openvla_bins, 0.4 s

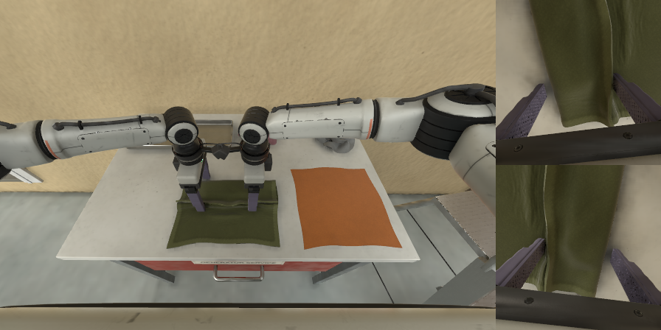R 14 80 592, -1 62 79, 0 -79 62, 106. L -137 81 591, 0 62 78, 0 78 -62, 105. Base. Head 0 52. Camera 1332, 0 -62 -79

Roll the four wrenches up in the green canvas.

128 123 132 129 128 128 195 128 123 132 127 128 128 194 128 128 128 128 128
